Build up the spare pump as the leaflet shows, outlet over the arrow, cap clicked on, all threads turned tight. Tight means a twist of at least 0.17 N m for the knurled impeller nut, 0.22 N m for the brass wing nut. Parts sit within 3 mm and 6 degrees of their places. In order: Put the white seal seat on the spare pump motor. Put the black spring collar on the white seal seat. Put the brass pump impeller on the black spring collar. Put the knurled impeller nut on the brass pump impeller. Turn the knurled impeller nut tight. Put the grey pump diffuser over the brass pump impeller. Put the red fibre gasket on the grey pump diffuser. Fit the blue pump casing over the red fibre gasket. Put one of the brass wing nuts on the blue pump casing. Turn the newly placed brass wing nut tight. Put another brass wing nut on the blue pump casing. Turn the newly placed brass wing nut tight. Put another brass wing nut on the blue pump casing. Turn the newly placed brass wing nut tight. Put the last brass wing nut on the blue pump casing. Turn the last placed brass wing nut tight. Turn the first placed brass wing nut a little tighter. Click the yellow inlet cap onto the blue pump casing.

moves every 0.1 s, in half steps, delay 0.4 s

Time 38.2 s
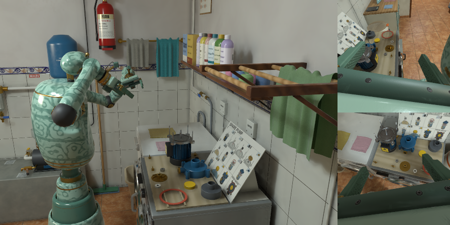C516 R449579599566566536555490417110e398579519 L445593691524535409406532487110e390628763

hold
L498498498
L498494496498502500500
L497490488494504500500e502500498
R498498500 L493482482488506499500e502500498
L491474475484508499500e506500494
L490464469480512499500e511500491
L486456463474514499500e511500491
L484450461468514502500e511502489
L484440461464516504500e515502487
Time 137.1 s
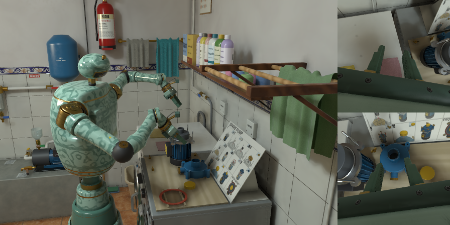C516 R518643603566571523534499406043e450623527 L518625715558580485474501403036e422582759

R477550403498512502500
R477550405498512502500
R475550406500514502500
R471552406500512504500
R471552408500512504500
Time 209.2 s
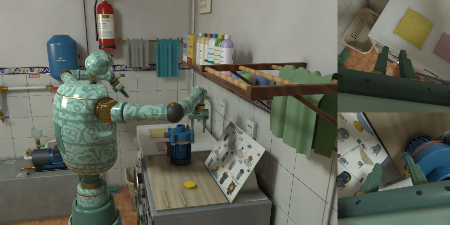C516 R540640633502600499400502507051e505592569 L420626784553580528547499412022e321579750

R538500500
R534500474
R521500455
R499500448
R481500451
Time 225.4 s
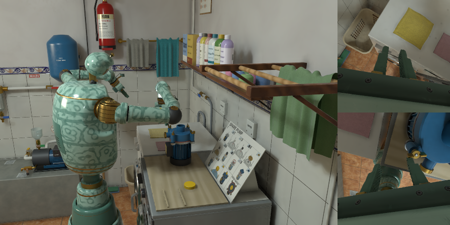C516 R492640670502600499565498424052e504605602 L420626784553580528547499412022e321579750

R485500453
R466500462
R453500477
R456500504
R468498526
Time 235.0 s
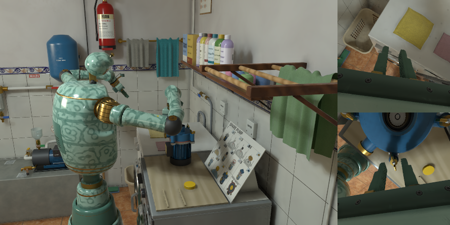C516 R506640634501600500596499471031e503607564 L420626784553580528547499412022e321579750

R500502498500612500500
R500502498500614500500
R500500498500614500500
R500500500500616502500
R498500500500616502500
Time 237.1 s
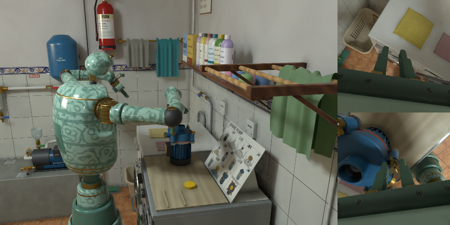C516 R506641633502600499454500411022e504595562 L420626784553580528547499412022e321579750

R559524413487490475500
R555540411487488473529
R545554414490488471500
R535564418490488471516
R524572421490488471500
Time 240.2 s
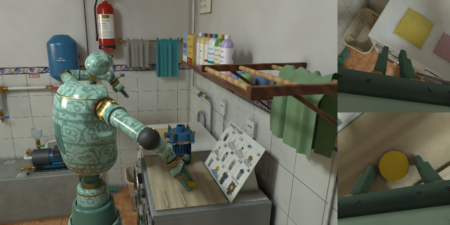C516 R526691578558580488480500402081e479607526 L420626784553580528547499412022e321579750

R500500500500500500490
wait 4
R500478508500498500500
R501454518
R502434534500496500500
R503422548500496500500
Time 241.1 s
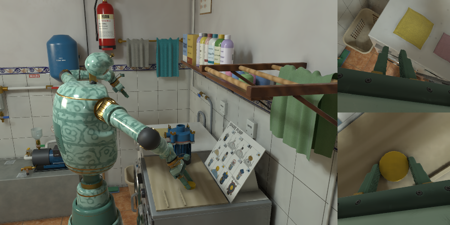C516 R527691578558581488479500402058e479607526 L420626784553580528547499412022e321579750

R503416560500494500500
R502416566500494500500e529494526
R502418568500492500500
R502420570500492500500
R500422572500490500500
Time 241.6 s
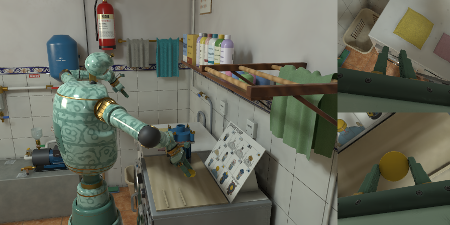C516 R527676587558581490483500402058e480605526 L420626784553580528547499412022e321579750

R498422572500490500500
R496422574500490500500
R494424574500488500500
R492424576500486500500
R488428577500484500500
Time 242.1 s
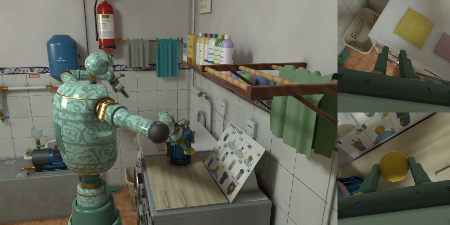C516 R527653606559581494491500400058e489604535 L420626784553580528547499412022e321579750

R479436583500480500500
R473448587500478500500
R467476586500480500500
R467504584500484498500
R478516569502490498500
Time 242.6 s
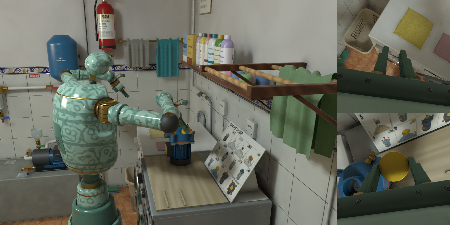C516 R525633627559581502504499400058e500599553 L420626784553580528547500412022e321579750

R489516549
R497510524502498500500
hold
hold
hold
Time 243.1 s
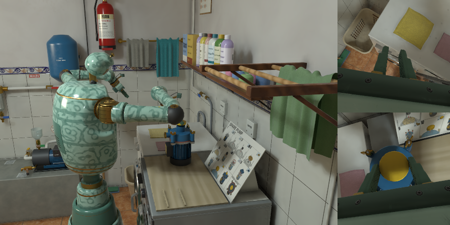C516 R518630649559580510518499402058e506596573 L420626784553580528547499412022e321579750

hold
R500500500
R500504498
R500506498498500502500
R500508500
R500508500500500500500
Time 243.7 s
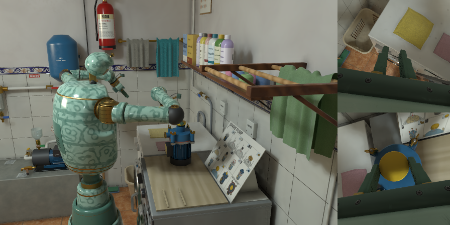C516 R518631651559580511519499402058e506597576 L420626784553580528547499412022e321579750

R500510500
R498510498
R498510498
R500508500
R500508500
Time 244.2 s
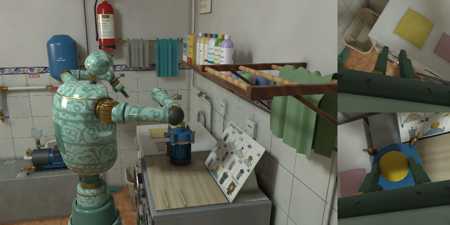C516 R518633651558581510519499402058e506598576 L420626784553580528547499412022e321579750

R500508500
R498510498
R498510498
R498512498
hold
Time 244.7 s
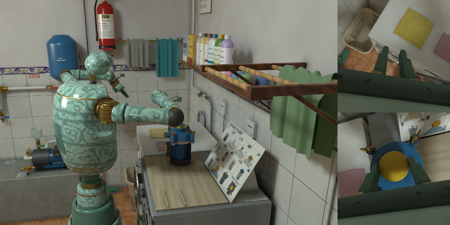C516 R518636651558580510519499402058e506600576 L420626784553580528547499412022e321579750

R498512498
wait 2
R498506498
R498502498
R498498498
R498494498
hold
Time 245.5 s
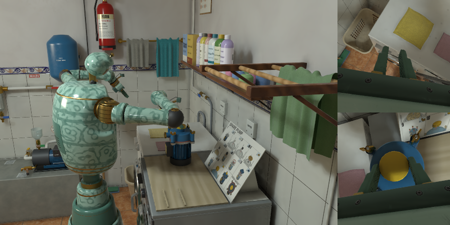C516 R518637651560580511519499402058e506601575 L420626784553580528547499412022e321579750

hold
hold
R498498498500500500500
hold
hold
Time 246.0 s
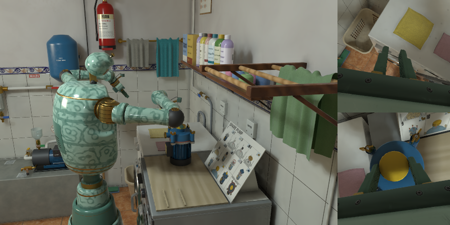C516 R518637651558581510519499402058e506600575 L420626784553580528547499412022e321579750

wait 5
R500498498500500500513 L498498498500500500522
hold
R498500500
L500500500
R500496500 L500500500500500500522
R498476498 L500500500
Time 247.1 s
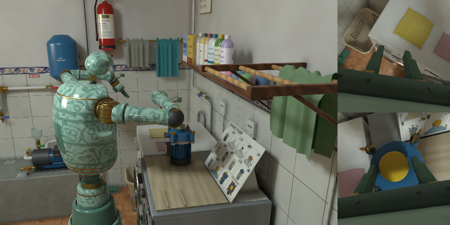C516 R518637650558581510519499402071e506600575 L420626784553580528547499412044e321579750

R492454498500500500517 L500498500500500500522
R472436498
R450428495498500500531 L498500500500500500521
R440428493
R440436491
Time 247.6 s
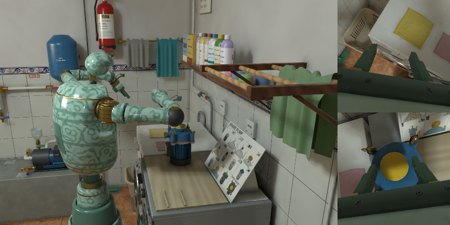C516 R517633650558581510519499402071e506599575 L420626784553580528547499412081e321579750

R451460487 L500498498
R463482486
R480494491
R494498498
hold
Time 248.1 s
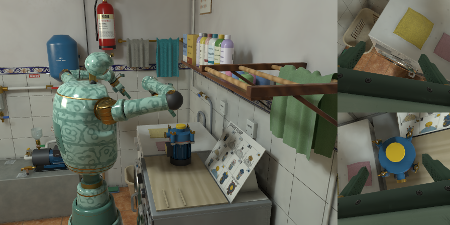C516 R504615649559580510519499402110e505579578 L420626784553580528547499412109e321579750

hold
hold
hold
hold
hold
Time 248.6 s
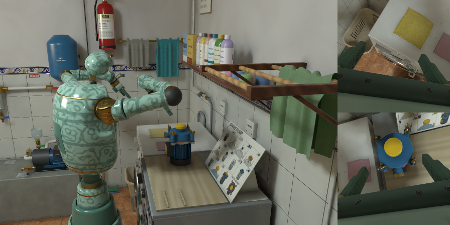C516 R501614647559581510518499402110e504575578 L420626784553580528547499412109e321579750

hold
hold
hold
hold
hold
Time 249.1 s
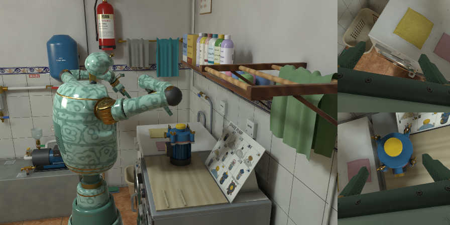C516 R501614647558581510518498402110e504575578 L420626784553580528547499412109e321579750

hold
hold
hold
hold
hold
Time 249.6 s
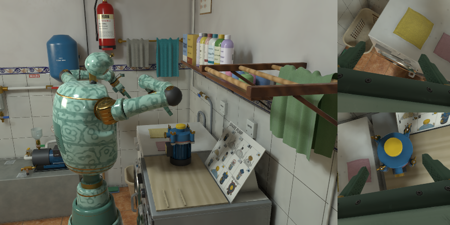C516 R501614647558581510518498402110e504575578 L420626784553580528547499412109e321579750

done
